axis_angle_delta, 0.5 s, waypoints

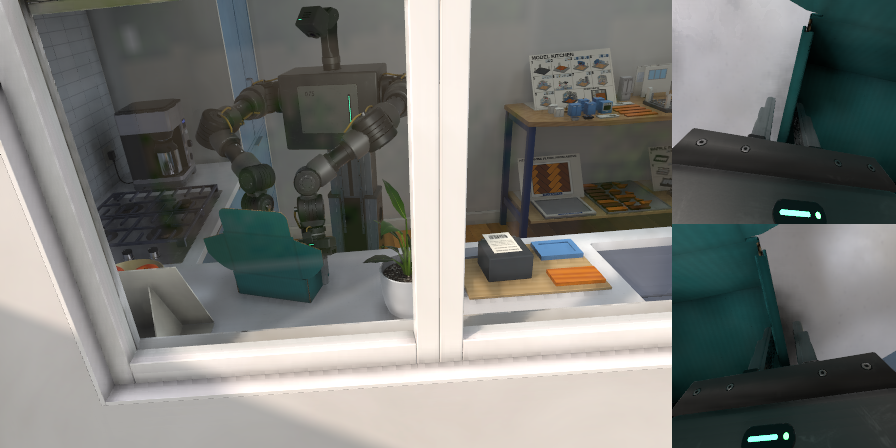R 636 -138 33, 32 -17 -93, -5 -99 16, 25. L 651 93 32, 35 13 -93, -5 -99 -16, 25. Base. Camera 1764 536 779, -85 -29 -43, -28 96 -9

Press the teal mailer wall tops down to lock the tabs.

right position: 0.0 -0.4 -1.2; rotation: -0.96 -0.09 -0.25 0.6; gripper: 2.4
left position: -0.1 0.4 -1.2; rotation: 0.98 0.09 0.16 0.7; gripper: 2.4
base: 0.0 0.0 0.0
